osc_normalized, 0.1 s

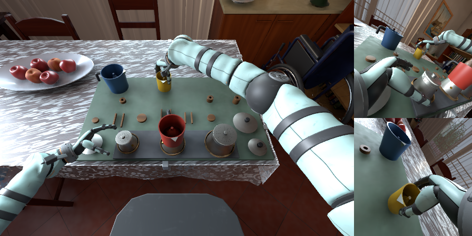R 653 60 844, 0 0 -100, 76 65 0, 59, tips 13 4 105, 18 76 106, 3 76 105. L 367 237 823, 1 -98 -21, -100 -1 0, 81, tips 13 11 103, 18 -90 104, 3 -90 105. Head 0 49. Camera 153 2 1319, 52 0 -85, 0 -100 0

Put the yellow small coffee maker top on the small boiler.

[-0.016, 0.008, 0.087, -0.007, 0.000, 0.028, -0.09, 0.000, 0.000, 0.000, 0.000, 0.000, 0.000, 0.000, 0.000, 0.000, 0.001, -0.059, -0.014, 0.000, 0.000, 0.000, -1.00, 0.000, 0.000, 0.000, 0.000, 0.000, 0.000, 0.000, 0.000, 0.000, 0.000, 0.000]
